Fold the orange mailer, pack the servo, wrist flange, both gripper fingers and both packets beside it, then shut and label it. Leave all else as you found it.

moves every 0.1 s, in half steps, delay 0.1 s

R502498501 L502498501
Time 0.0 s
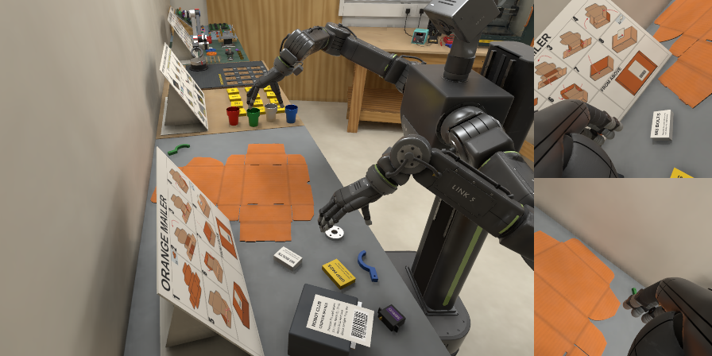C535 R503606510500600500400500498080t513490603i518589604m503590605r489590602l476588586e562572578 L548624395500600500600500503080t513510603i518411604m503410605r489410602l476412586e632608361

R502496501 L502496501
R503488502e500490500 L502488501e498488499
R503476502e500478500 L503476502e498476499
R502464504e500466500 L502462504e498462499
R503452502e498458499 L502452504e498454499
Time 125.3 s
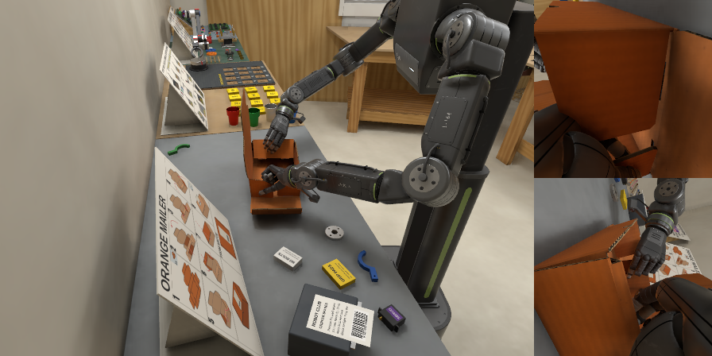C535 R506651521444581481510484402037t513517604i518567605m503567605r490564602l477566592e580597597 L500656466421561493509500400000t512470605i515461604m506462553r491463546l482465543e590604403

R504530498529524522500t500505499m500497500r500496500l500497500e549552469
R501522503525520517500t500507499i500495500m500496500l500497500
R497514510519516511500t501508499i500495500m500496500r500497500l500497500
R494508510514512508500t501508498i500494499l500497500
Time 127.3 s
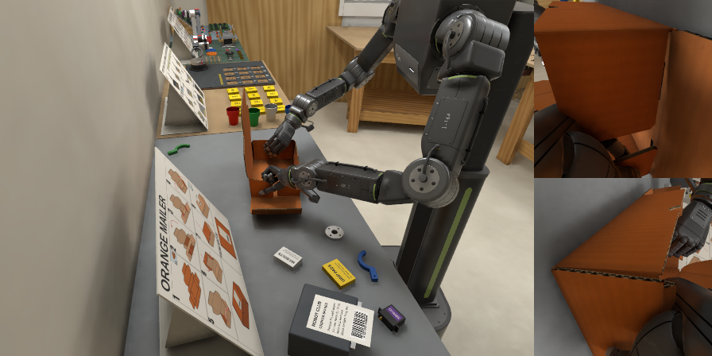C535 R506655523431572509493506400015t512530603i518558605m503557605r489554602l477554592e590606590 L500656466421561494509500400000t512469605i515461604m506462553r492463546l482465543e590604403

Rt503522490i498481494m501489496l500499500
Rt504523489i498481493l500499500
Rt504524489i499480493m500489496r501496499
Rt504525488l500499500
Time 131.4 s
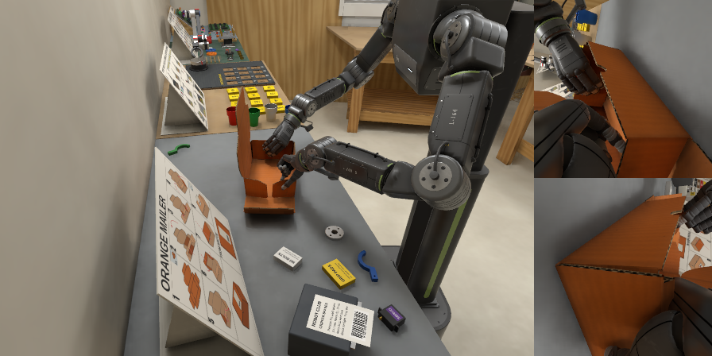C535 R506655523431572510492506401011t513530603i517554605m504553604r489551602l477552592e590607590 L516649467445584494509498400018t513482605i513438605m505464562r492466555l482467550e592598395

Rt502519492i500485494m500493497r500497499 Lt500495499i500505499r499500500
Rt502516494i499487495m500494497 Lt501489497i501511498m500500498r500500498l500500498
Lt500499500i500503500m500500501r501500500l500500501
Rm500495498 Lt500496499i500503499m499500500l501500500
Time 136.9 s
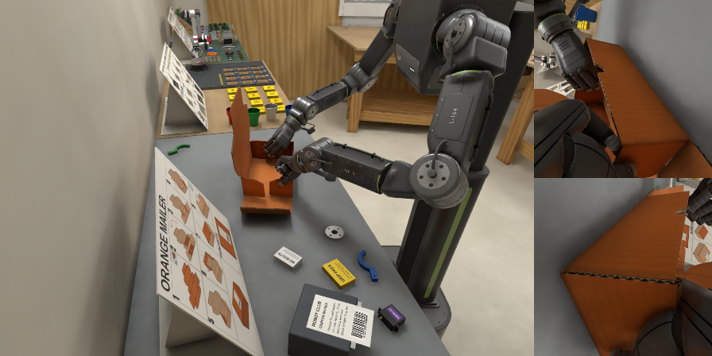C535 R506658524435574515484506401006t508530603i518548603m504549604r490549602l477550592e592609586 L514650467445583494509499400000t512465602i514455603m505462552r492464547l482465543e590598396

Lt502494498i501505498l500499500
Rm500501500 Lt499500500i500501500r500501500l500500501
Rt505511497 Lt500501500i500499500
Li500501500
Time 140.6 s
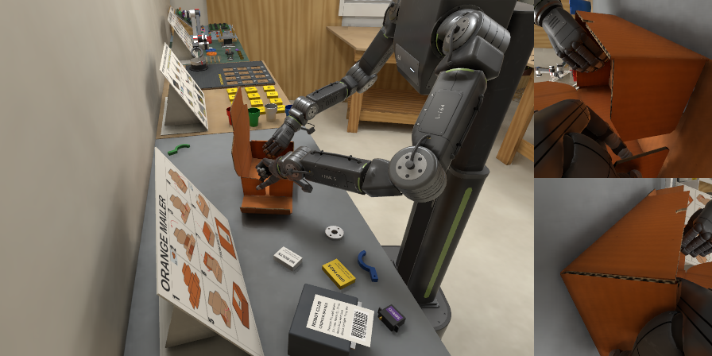C535 R506658523435574515484506401007t508530603i518549604m504550604r490549602l477550592e592609586 L498652467431573499500499400002t513472603i513451604m505463562r491466555l482467550e581597400

Lt501495499i501505499m500501500l500500499
Lt500501500i500499500l500500499
Lt500499500i500501500l501500500
Lt500492498i501508498m500500499r500500499l500500499
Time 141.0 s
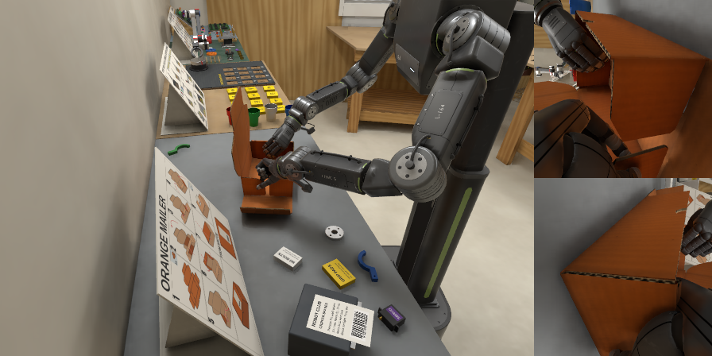C535 R506658523435574515484506401007t508530603i518549604m504550604r490549602l477550592e592609586 L498652467431573499500499400000t513471604i514452604m505464562r492466555l482467550e581597400

Lt500502501i500498501r500501500l501500500
Lt500498501i500501501m500500501l500500501
Lt501493498i501506498m501500500l500500501
Lt502480492i503520491m500500498r500500498l500500498
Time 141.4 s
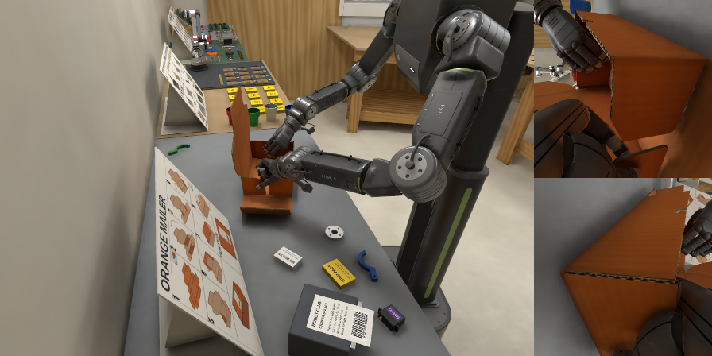C535 R506658523435574515484506401007t508530603i518549604m504550604r490549602l477550592e592609586 L498652467431573499500499400000t513469604i514453606m505464562r492467555l482467550e581597400

Lt503473486i505527484
Lm500500497r500500497
Lm500500497l501500498
L498504499i504524486r500500498
L500506500i505524486m500500497r500500498l501500498
L503510499
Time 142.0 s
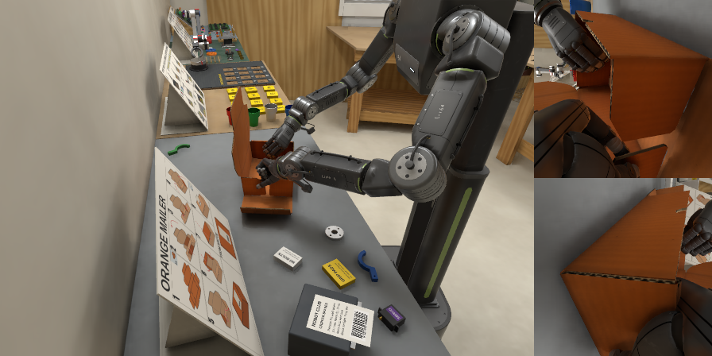C535 R506658523435574515484506401007t508530603i518549604m504550604r490549602l477550592e592609586 L498652467431573499500499400000t513466603i514457605m505464557r492467552l483467547e581597400

L503512499t504475487m500500497r500500498l500500498
L504512500
L505512499
L503512499t505475487m500499498r500499498l500499499
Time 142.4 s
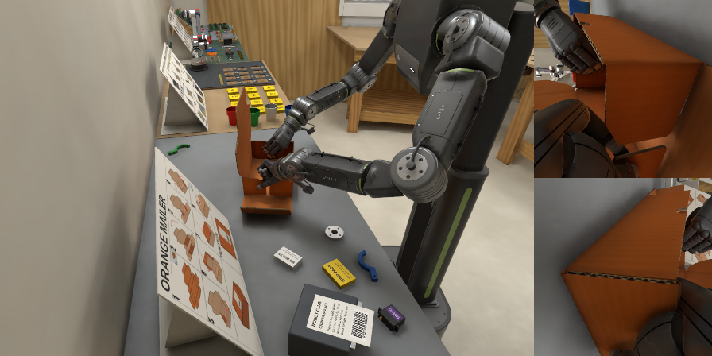C535 R506658523435574515484506401007t508530603i518549604m504550604r490549602l477550592e592609586 L499653467431573499500499400000t512466603i514457605m505463554r492467550l482467545e581597400

hold
hold
hold
R495518501i500499499 L498506499
R495510501m500499499 Lr499499499l500499499
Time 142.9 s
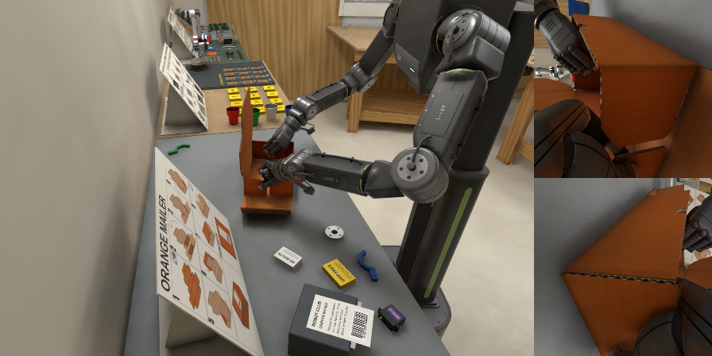C535 R506658523435574515484506401007t508530603i518549604m504550604r490549602l477550592e592609586 L499653467431572500500499400000t512466603i514457605m505462553r492466548l482466544e582597400

R495502501502500508500t505507498i500501500m500501500r500501500l500502500
R495496501t504500500i500504501m500503501r500503500l500504500
R495488501t503491501i500509501m500508501r500504500l500507500
R497484501t502489501i500508501r500508500l500507500 Lr500498500
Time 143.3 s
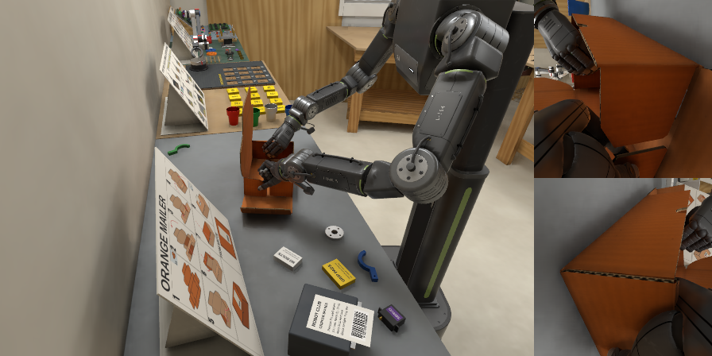C535 R506657524434573515484506401008t511530603i518550604m504551604r489551602l477552592e592610586 L499653467431573499500499400000t512466603i514457605m505462553r491465547l482465543e582597400

R500486500t501490501l500506500
Rt501493500
Rt500498500
Rt500501500
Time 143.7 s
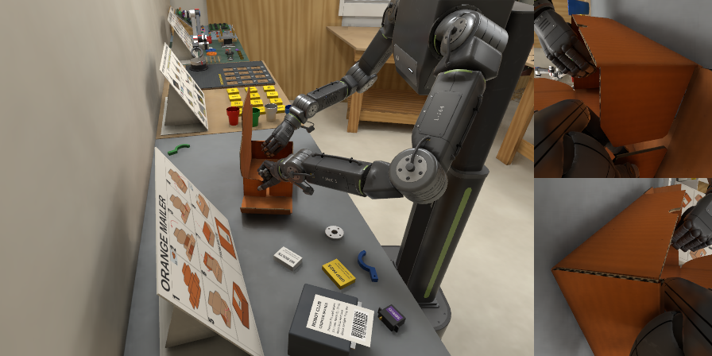C535 R505655524432572516484506401027t513518604i518558605m504558605r489559602l477560592e593609587 L499653467431573499500499400000t512466603i514457605m505462553r491464547l482465543e582597400

Rt500502500
Rt500502500
hold
R500500500
R499500502
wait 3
R512478500t500497500i500504500m500504500r500503500l500504500
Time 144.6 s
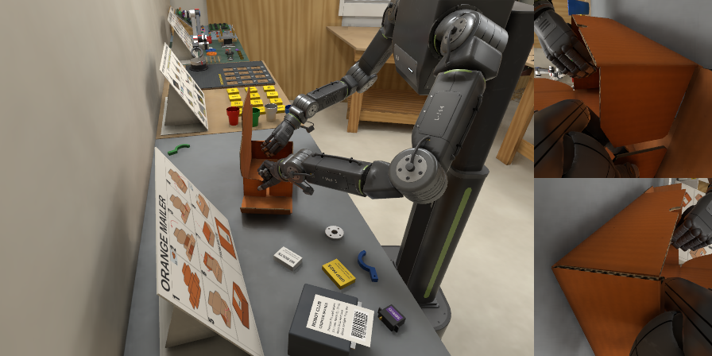C535 R505655524432572516484506402026t513520604i518558605m504558605r489559602l477560592e593609587 L499653467431573500500499400000t512466603i514457605m505462553r491464547l482465543e582597400

R522454499
R532438498t500494500i500506500m500506500r500506500l500506500
R530436497t500497500i500502500m500502500r500503500l500502500
R524440491498500492500t500493500i500506500m500506500r500507500l500506500
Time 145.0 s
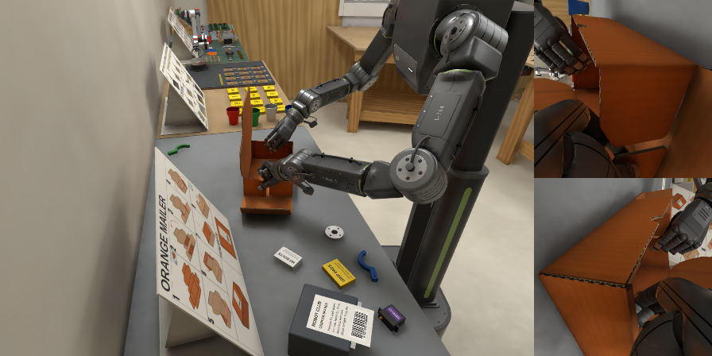C535 R508649524432572516484506402033t513517604i518563605m504563605r489563602l476565592e594609589 L499653467431573500500499400000t512466603i514457605m505462553r491464547l482465543e582597400

R515450483496500484500t500498500i500502500m500502500r500502500l500502500 Lt506475487
R504466474493500473500t500493500i500507500m500507500r500506500l500506500
R496480467492500467500t500498500i500502500m500502500r500502500l500502500
R490490463491500462500t500493500i500506500m500507500r500507500l501504500
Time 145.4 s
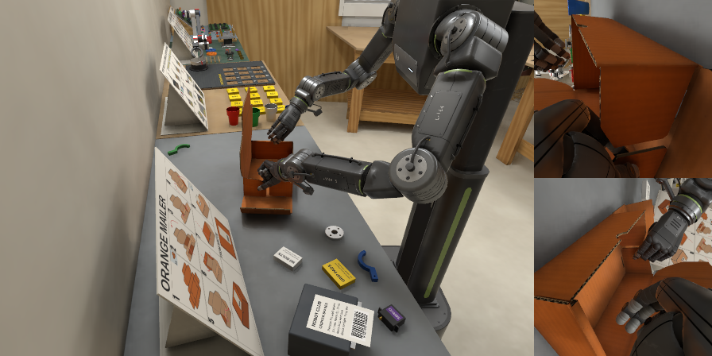C535 R511640521439578514484506401043t513511604i518567605m504567605r489568602l476570592e592607590 L499653467431573499500499400000t513466603i514457605m505462553r491464547l482465543e582597400

R486494461489500460500t500498500i500502500m500502500r500502500l501501499e443498458
R483498462488500458500t500493500i500507500m500506500r500506500l501504499
R484498460488500458500t500498500i500502500m500502500r500502500l500502499
R484498460488500458500t500493500i500507500m500507500r500507500l499507498
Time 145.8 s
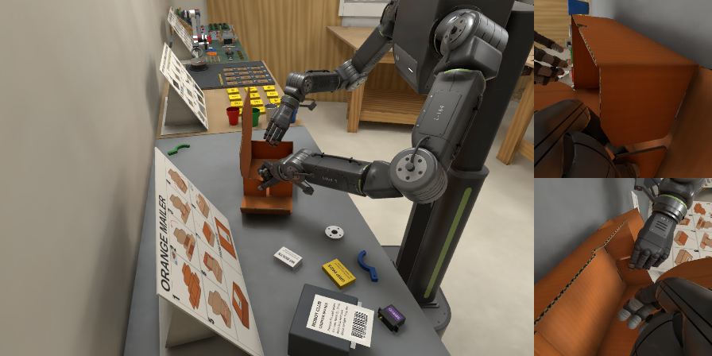C535 R509639514459591509485503401054t513506605i518573605m504573605r489573602l477574592e582607584 L499653467431573499500499400000t513466603i514457605m505462553r491464547l482465543e582597400

R484498460490500459500t500497500i500502500m500503500r500502500l500503499 Lt504480491i504519490
R485500463491500462500t500493500i500507500m500507500r500507500l500507497e445484460 Lt501493498i501507498
R486508466490500466500t500497500i500503500m500503500r500503500l500502499e447478468 Lt500501500i500499500
R488536474492500471500t500493500i500507500m500507500r500508500l500506497 Lt500501500i500499500
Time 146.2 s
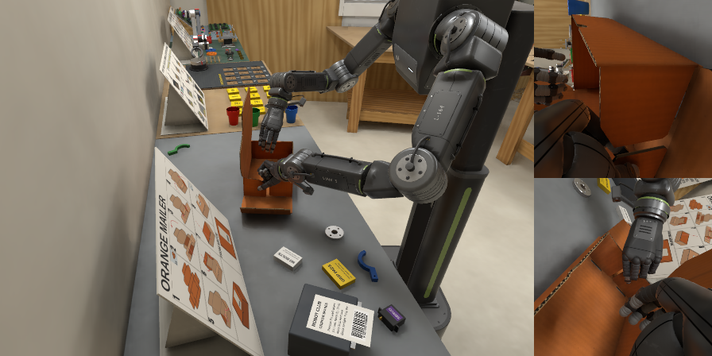C535 R507639507484599503486501401066t513500605i518579605m504579605r489579602l477580590e571605576 L499653467431573500500499400000t513466604i514456605m505462553r491464547l482465543e582597400

R491564480493502477500t500492499i500506500m500509500r500507500l499506497 Lt501499500i500501500
R497588489i500506499r500506500 Lt501499500i500501500
R500592496t500496499r500504500 Lt501502499i500498499
R503578499502500501500l500501499 Lt501509500i499491499m500500502r500500501l500501502
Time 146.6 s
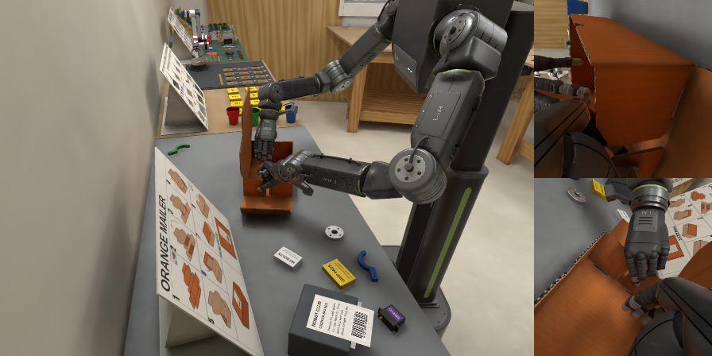C535 R506649502500600499485499401080t512491604i518587605m503589605r489588602l476587586e567604569 L499654467432573499500499400000t512468604i514455605m505462553r491464547l482465543e582597400

R502558501506500501500 L504496500t501510500i499488499m500501506r500502505l500502504
R502540501509500501500 L514482499t500507501i499492501m500500505r500501503l500501503
R502528501509500501500l501499501 L525466497501500498500m500500502r500501505
R503524502 L529454494501500494500m500501503r500501504l500500501
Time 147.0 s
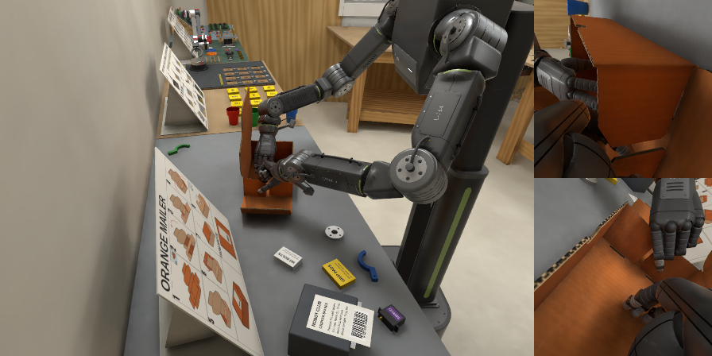C535 R505660502500600500485500401080t512489603i518589604m504589605r489590602l476588586e567605565 L500653467432573499500499400011t513477604i513444605m505463557r492465551l482467546e583597399

R503522502508500498500l500500501 L524452491502500485500t500501500i500499500m500501504l500500501
L513454489501500475500m500501503l500500501
Rm499499503l500501499 L506456487502502466500t500502500i500498500m500500502r500500501l501500501
L501456487502502462500m500499501l501500501
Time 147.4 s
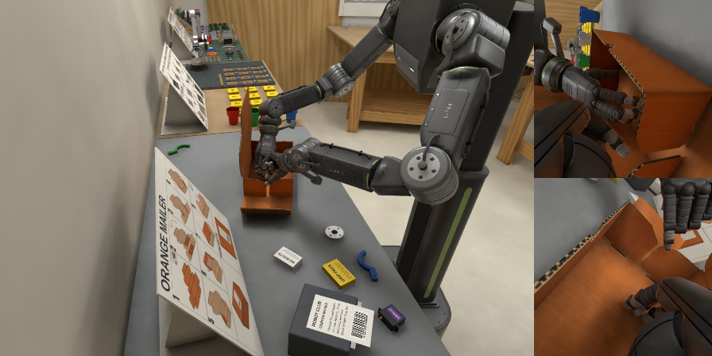C535 R505661502499600501485501401080t512489603i518589604m504590603r489590602l477586587e567605565 L505645465437578500500500400012t513478604i513443605m505464561r492466555l481467547e584594395

Rm499499504 L500460481503502460500t500502500i500499500m500499501l500500501
L499472467508502463500i500499500l500500501
L496486449518504466500i500499500l500500501
R503522502509500496500 L496494434523504470500l500500501
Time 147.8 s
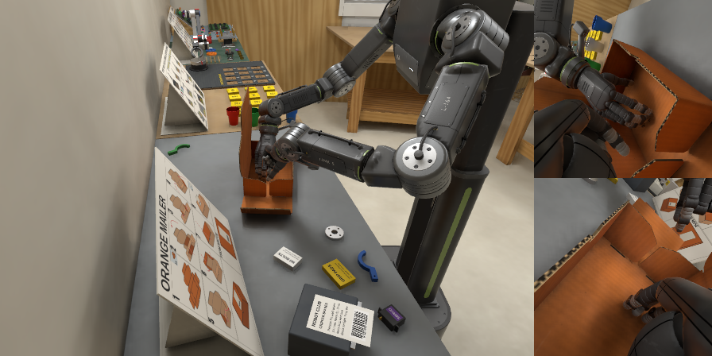C535 R505660502499600500485500401080t512489603i518589604m504590604r489590602l477585587e567605565 L506638462457590502499502400015t513480604i513441605m505464562r492466555l482467548e579588393

Rm498499503 L495498431527504472500t500501500i500499500
L495498431526504473500
L497500432526504473500t500502500i500499500
L495500431526502473500l501500501
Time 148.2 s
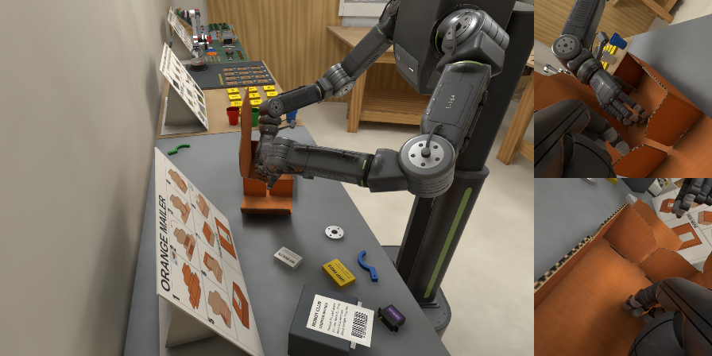C535 R505660502499600500485499401080t512489603i518589604m504589605r489590602l477585587e567605565 L506638451474595517498517402017t513481604i513440605m505463562r492466555l482467549e579586391

L495500431527502472500i500499500
Rm498500503 L495500431527504472500t500501500
L496500437525504475500
L498500457516502482500
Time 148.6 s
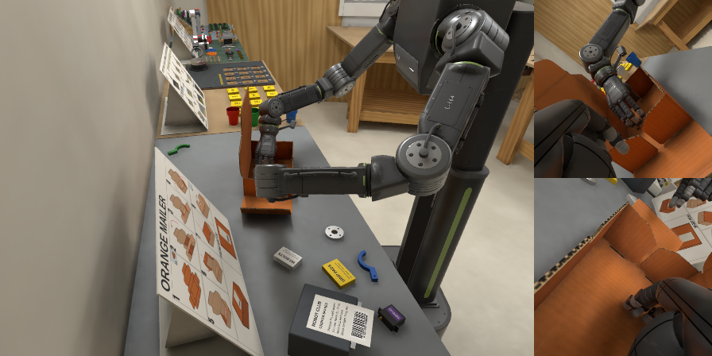C535 R506660502499600499485499401080t512489603i518589604m504589605r489590602l477585587e567605565 L506637439491594534501534406019t513482604i513439605m505463562r492466555l482467550e577586393

hold
Rm498501502 L499502495
hold
hold
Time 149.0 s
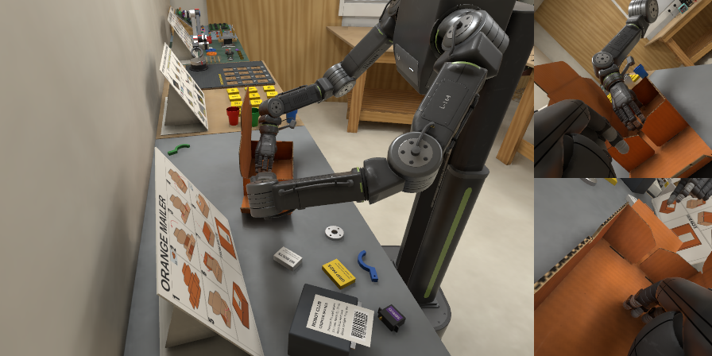C535 R506660502499600499485499401080t512489603i518589604m504589606r489590602l477585587e567605565 L506637433498591540503540409019t513483604i513439605m505463562r492466555l482467550e574586395

hold
hold
Rm498501501 L497500501
Rm498502501 L496500502
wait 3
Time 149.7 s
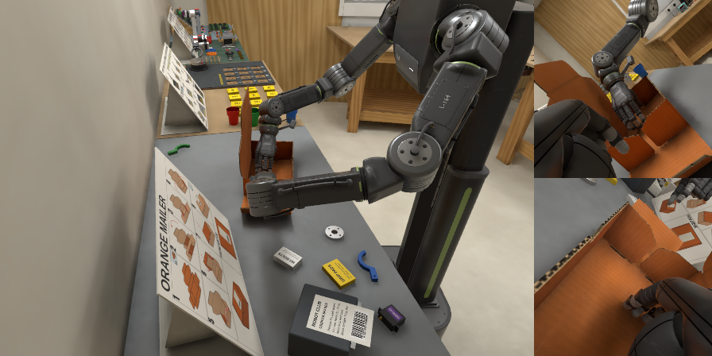C535 R506660502499600499485499401080t512489603i518589604m504590605r489590602l477585587e567605565 L506637434499592540503540408019t513483604i513439605m505463562r492466555l482467550e574586395

L501520498i500501500e496494500
L502538497t500495499i500506499e491496504
L502550501t500498500i500502500e490504513
L499550506t500496500i500503500
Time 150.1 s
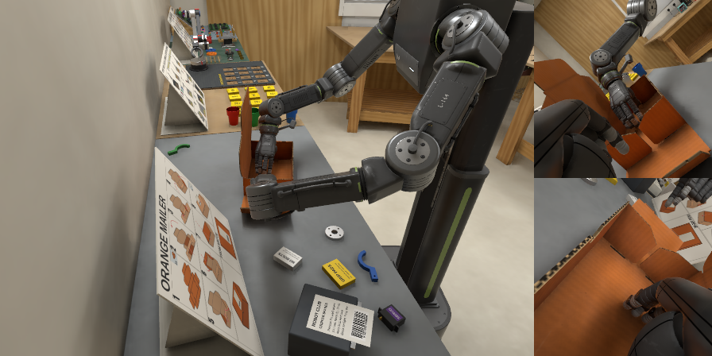C535 R506660502499600499485499401080t512489603i518589604m504590605r489590602l477585587e567605565 L506640434499592540503540408017t513482604i513441605m505463562r492466555l482467550e573586395

L498550511t501491498i501509498m500500498r500500498l500500498
L501546514t500497500i500504500m500500501r500500501l500501500
Rm497501502 L500530523495498501500t499498501m500500501r500500501
L501514533488498500500t500499500i500501500m500500501r500500501l500500501
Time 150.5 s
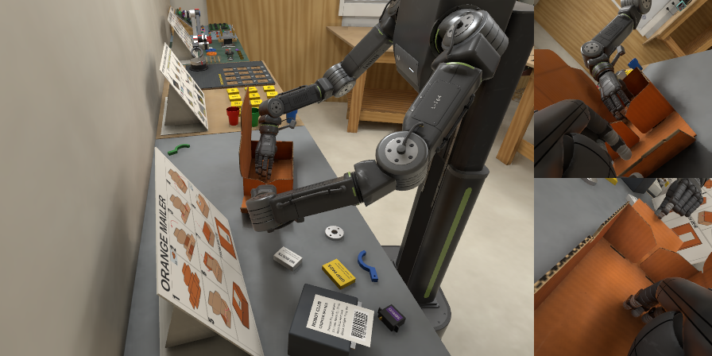C535 R506660502499600499485499401080t512489603i518589604m504590605r489590602l477585587e567605565 L506649435499591540503540409006t513475603i514448604m505464561r492466555l482467549e571589400

L499502539484500500500t501491498i501510497m500500498r500500498l500499498
L499498539484500500500t500497500i500503500m499500500r500500499l500499500
L499498528t500497500i500501500m499500500
Lt501492498i501506498m500500499r500500499l500500499
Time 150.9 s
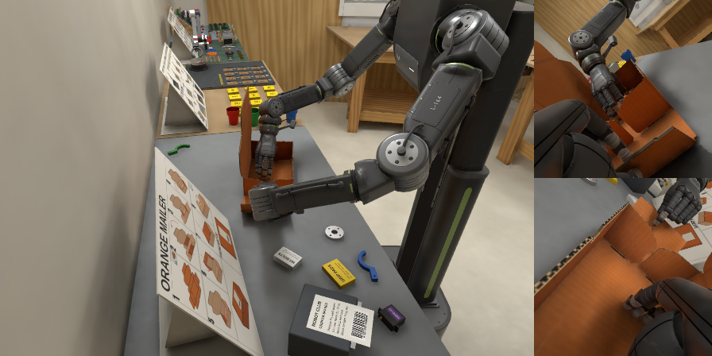C535 R506660502499600499485499401080t512489603i518589604m503590605r489590602l477585587e567605565 L507650441499595532503533405001t513471603i514452604m505464561r492466554l482467549e572589399

Lt502483493i503514493m501500497r500500497
L499502502500500500500t501489495i501509496l501500498
Rm498502502 Lt501487495i501510496m500500497r500500498l501500498
L499498502497500501500i501511495m500500497r500500498
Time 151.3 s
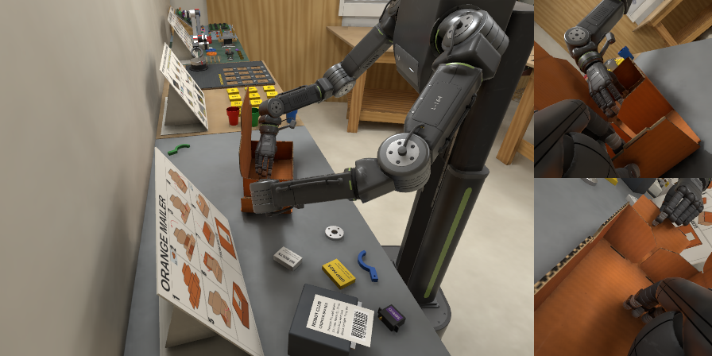C535 R506660502499600499486499401080t512489603i518589604m503590605r489590602l477585587e567605565 L507650443498595531503531405000t514467602i515456602m506464559r492466552l482467548e572589399

L498482508487500499500r500500498l500500498
L499464518478500498500t502486495i502512495m500500497r500500498
L498454527471500498500r500500498l500500498e491460473
L499452532468500499500t502486494m500500498r500499498
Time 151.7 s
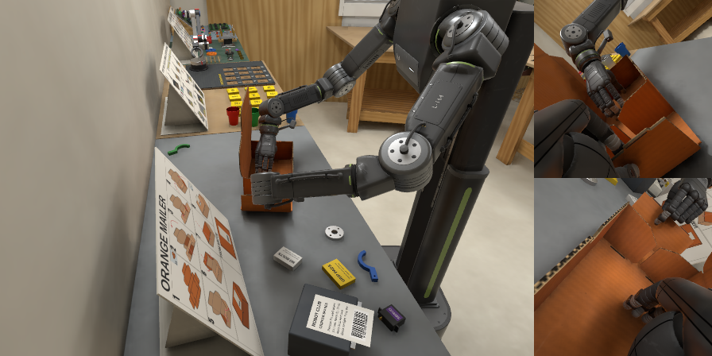C535 R506660502499600499485499401080t512489603i518589604m503590605r489590602l477586587e567605565 L507648444499597524503524403000t513466602i514456603m506463556r492466550l482466546e572587397

L500454538466500498500t502485494i503514494m500499498l500499498
L500456542468500499500
L500460547469500497500
L500466549469500497500t502484493i503515493r500499499l500499499
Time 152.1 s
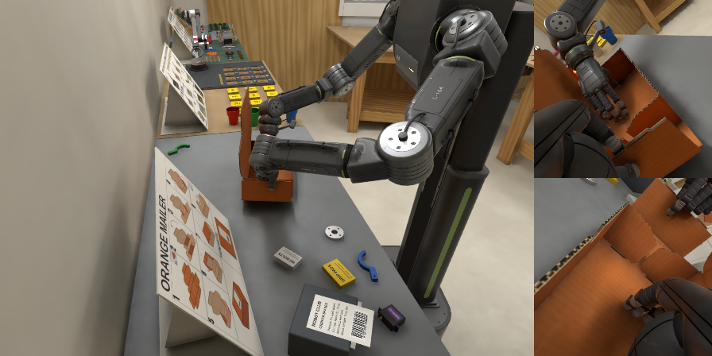C535 R506660502499600499485499401080t512489603i518589604m503590605r489590602l477586587e567605565 L507640450499600503504503400000t513466603i514456603m506462553r492466548l482466543e569580394

L499472551469500497500
L499476556468500499500
L501480557469500500500
L501484557472500499500
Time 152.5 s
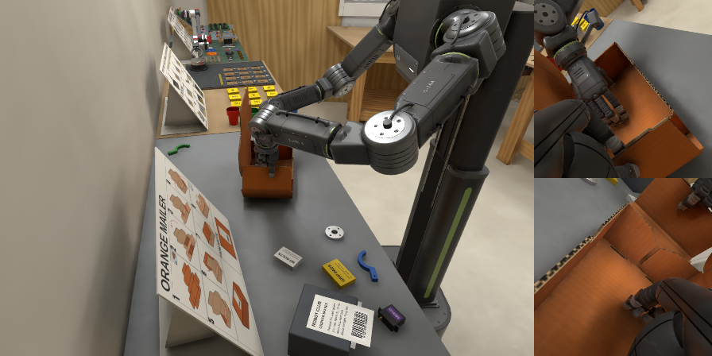C535 R506660502499600499486499401080t512489603i518589604m503590605r489590602l477586587e567605565 L507634459500599483504483401000t513466603i514456604m506462553r492465547l482465543e562577398

L500490538479500499500
L499494513493500500500
L497502475513500501500
L496510441531500500500
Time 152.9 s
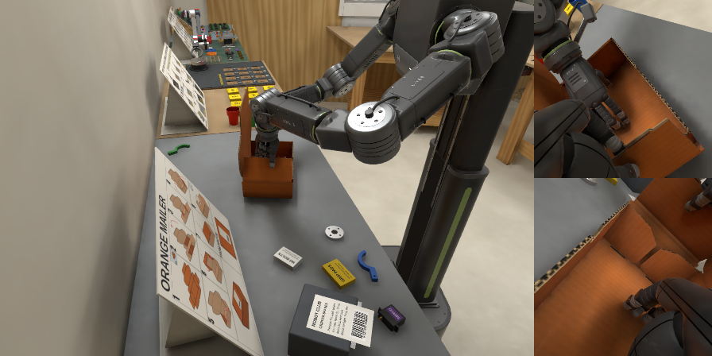C535 R505660502499600499486499401080t512489603i518589604m504590605r489590602l477586587e567605565 L507632466501596470504470405000t513466603i514456604m506462553r492465547l482465543e557576404

L497522423542500500500
L497532421543500503500t501487495i502512494r500499500
L497526444529500502500t501496499i501504499
Lt500501500i500499500r500501500
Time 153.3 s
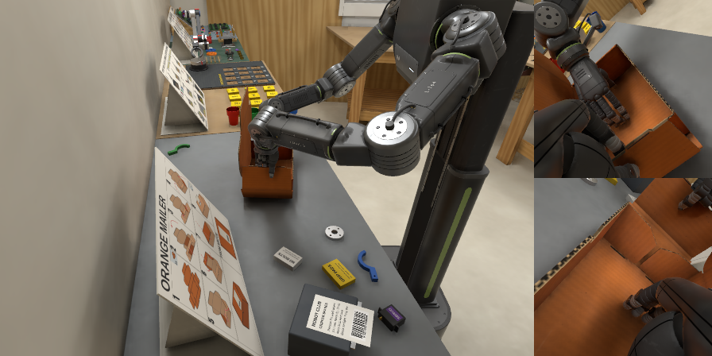C535 R506660502499600499485499401080t512489603i518589604m503590605r489590602l477586587e567605565 L507635456500600492504492400000t513466603i514456604m506462553r492465547l482465543e565578396

L497506493504500500500t500501500r500501500
Lt500501500i499498500
Rm498501501 L498502499
L499498497t500501499i500498500
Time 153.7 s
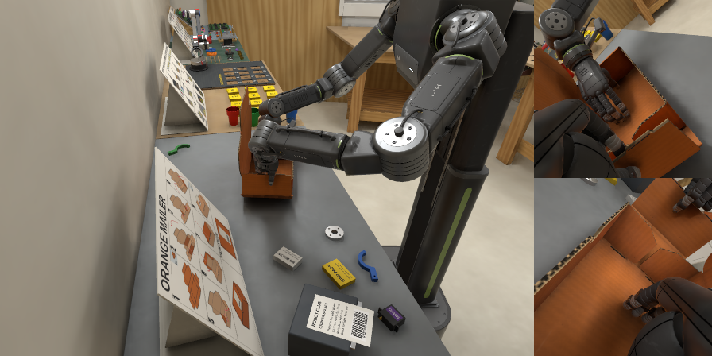C535 R506660502499600499485499401080t512489603i518589604m503590605r489590602l477586587e567605565 L507637453499600498504498400000t513469604i514455604m506462553r492465547l482465543e568579394

L500482493t500505500i499495500m500500502r500500502l500501501e498484492
L500464488t500504501i499496501m500499503r500502502
L499450486t500508501i499491501m500500504r500501505l500502504
L499450486t500507501i500492501m500501506r500501503
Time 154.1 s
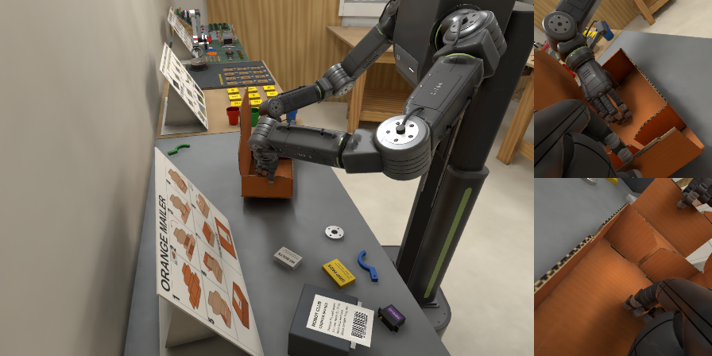C535 R506660502499600499485499401080t512489603i518589604m503590605r489590602l477586587e567605565 L507634451499600498504498400004t513473604i513450604m506462555r492466549l482466543e568577393

L497464489i500494500r500500502l501502503
Lm500500502r500500502l501500504
Lm500500502l501500502
Lt500501500
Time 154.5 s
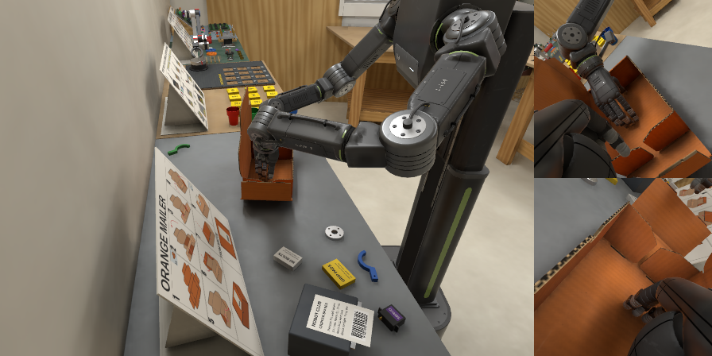C535 R506660502499600500485499401080t512489603i518589604m503590605r489590602l477586587e567605565 L507627450499600498504498400014t513479605i513443605m506463560r492467552l482468548e568574391

Rm498501502 Lr500500502l500500501
Li500499501
Rm498500503 Lt500504501i500495502m499500504
Lt500513502i500488502m499499517r499501512l501502504
Lt500523500i502480500m498482535r498492533l500499522
Lt500525498i502478498m498454537r497462545l497479539
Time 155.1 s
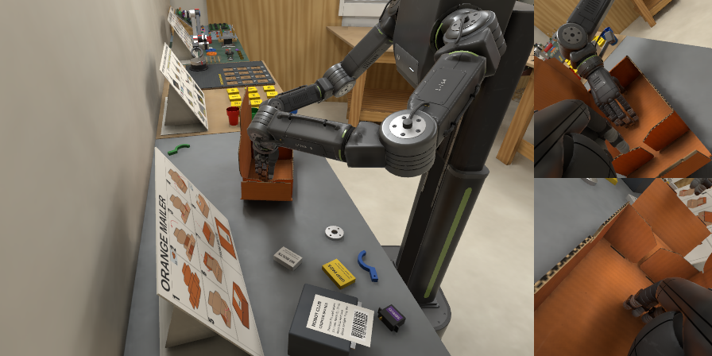C535 R506660502499600499485499401080t512489603i518589604m503590605r489590602l477586587e567605565 L507627450499600498504498400022t513485606i513436607m505464568r492467558l483468551e568574391

Lt500518497i504482497m499455524r498448534l493450532
Rl499502499 Lm500468508r500458513l494447512
Lm500485500r501479500l497467497
Lm500493499r500489498l500488495
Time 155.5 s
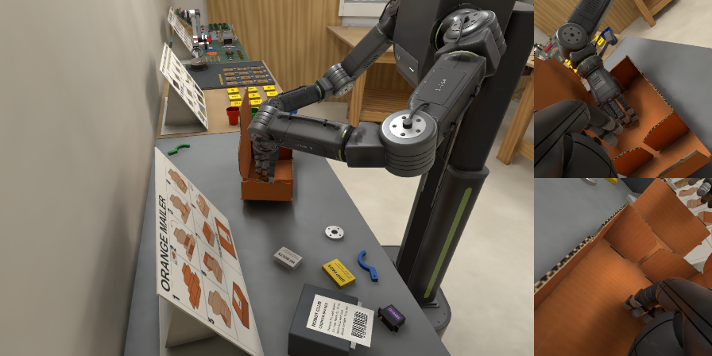C535 R506660502499600499485499401080t512489603i518589604m503590605r489590602l477586587e567605565 L507627450499600498504498400080t513509604i517412605m503418606r489421604l477425591e568574391

L499500497501498498500t500498501i500502501m500500499r500497499l500498499
L498502487512490500500t500495502i500505502m500501500
L499502478523480500500t500499500i500505501m500502500r500500499l500502501
L500504469531472500500t500497501m500501500r500504499
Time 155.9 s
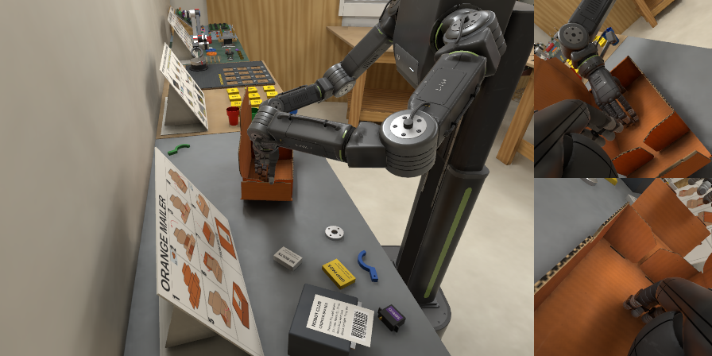C535 R506660502499600499485499401080t512489603i518589604m503590605r489590602l476588586e567605565 L507627449500600500505500400080t513508604i517413605m503413605r490413603l476414587e569574390

L499504467532470501500t500490502i500504501m500504500r500507500l500504502
Rm498501501 L499506467534470502500t500496500i500501500m500502500r500502500l500499500
L500506469535470500500t500497500i500503500m500505500r500504500l500502501
L500506469535470500500t500500499m500505500r500505500l500503502
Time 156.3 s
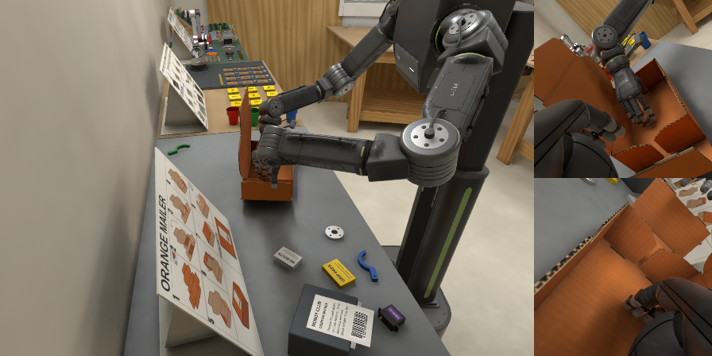C535 R506660502499600499485499401080t512489603i518589604m503590605r489590602l476588586e567605565 L507628444497598519523519405071t513501606i517418606m503416605r490418602l476417588e577576386

L500506469532470501500t500498499i500504499m500507500l500504502
L501508468532470501500t500497500r500505500l500504502
L501508468532470501500t500494500i500505500m500505500r500505500l500505502
L501510468535470500500i500505500m500505500r500505500
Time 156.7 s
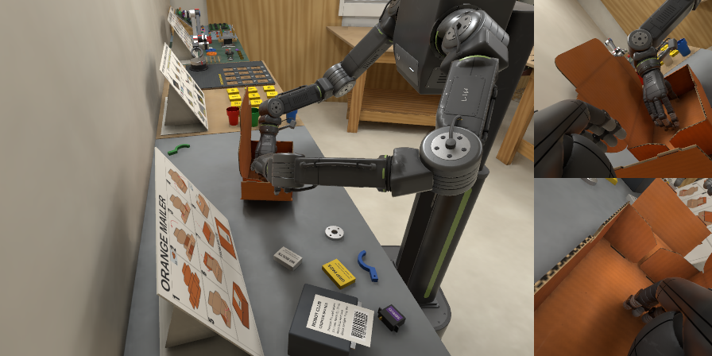C535 R506660502499600499485499401080t512489603i518589604m503590605r489590602l476588586e567605565 L507628439491592538539538416064t513499604i517423605m503422605r490423602l477421590e586579383

Rm499500502 L502514471533470499500t500494500i500505500m500505500r500505500l500504501
L499526474532472501500i500504500m500505500r500505500l500505500
L499538478528476501500t500496500i501505500m500505500r500505500
Rm499500503 L499562490518484501500t500496500i501505500m500505500l500503500e521564539
